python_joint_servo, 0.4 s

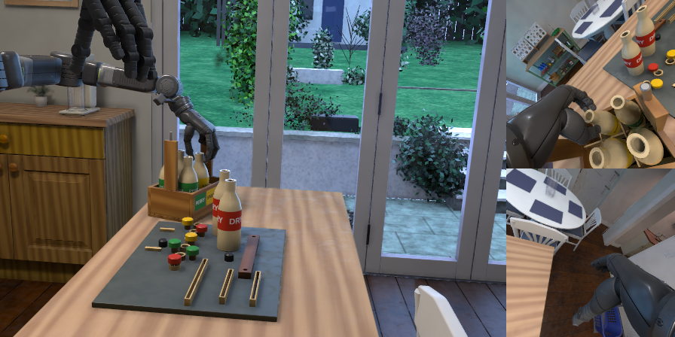R joints 114 38 -81 70 -110 94 -132, 595 -287 461, 0 0 -100, 94 -34 0, 96, tips 15 -12 123, 21 106 124, 4 106 125, -13 107 122, -28 104 102. L joints 102 89 -108 83 101 -46 -16, 440 578 166, 0 -1 -100, -100 9 0, 29, tips 15 -23 124, 24 -68 126, 6 -68 125, -10 -42 57, -22 -41 51. Torso joints 324. Base. Camera 898 -899 494, -19 96 -23, 98 21 4
right.servo_j([1.994, 0.659, -1.415, 1.222, -1.914, 1.645, -2.311])
right.gripper.move(0.096)
right.move_thumb(0.015, -0.012, 0.123)
right.move_index(0.021, 0.106, 0.124)
right.move_middle(0.004, 0.106, 0.125)
right.move_ring(-0.013, 0.107, 0.122)
right.move_little(-0.028, 0.104, 0.102)
left.servo_j([1.774, 1.555, -1.889, 1.450, 1.765, -0.806, -0.280])
left.gripper.move(0.029)
left.move_thumb(0.015, -0.023, 0.124)
left.move_index(0.024, -0.068, 0.126)
left.move_middle(0.006, -0.068, 0.125)
left.move_ring(-0.010, -0.042, 0.057)
left.move_little(-0.022, -0.041, 0.051)
torso.move(0.324)
base.move(0.000, 0.000, 0.000)

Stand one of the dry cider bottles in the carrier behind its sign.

right.servo_j([1.993, 0.660, -1.415, 1.220, -1.914, 1.644, -2.311])
left.servo_j([1.809, 1.523, -1.815, 1.541, 1.599, -0.880, 0.062])
left.gripper.move(0.035)
left.move_thumb(0.015, -0.022, 0.124)
left.move_index(0.024, -0.072, 0.126)
left.move_middle(0.006, -0.072, 0.125)
left.move_ring(-0.010, -0.041, 0.064)
left.move_little(-0.021, -0.040, 0.056)
